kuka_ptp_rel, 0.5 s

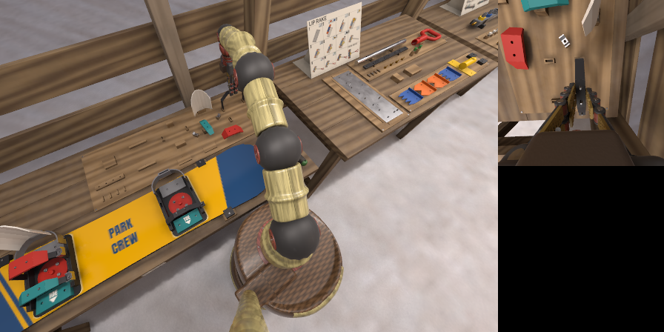R joints 21 54 12 44 0 69 -106, 789 -292 115, 0 0 -100, 100 -9 0, 21. Torso joints 220. Base. Camera 34 149 865, 38 -28 -88, -59 -81 0

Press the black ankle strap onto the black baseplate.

GRIP(0.0)
